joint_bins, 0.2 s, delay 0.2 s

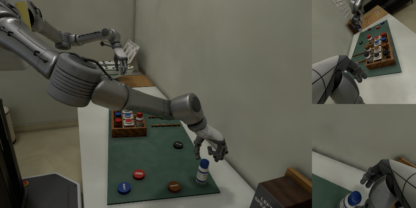R joints 48 65 -70 75 48 -40 61, 732 -537 142, -1 1 -100, 95 -32 -1, 52, tips 13 17 134, 25 85 136, 6 85 135, -11 43 71. L joints 24 56 -19 111 84 -75 -34, 573 309 211, 0 0 -100, -34 94 0, 60, tips 12 -13 134, 26 -89 136, 7 -89 135, -11 -44 71. Torso joints 818. Base. Camera 310 -1050 636, 33 84 -43, 94 -34 7

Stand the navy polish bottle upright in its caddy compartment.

128 128 128 128 128 128 128 126 128 128 128 128 128 128 128 128 128 128 128 128 128 128 128 128 128 128 128 147 128 128 128 128 128 128 128 128 128 128 128 128 128 128 128 128
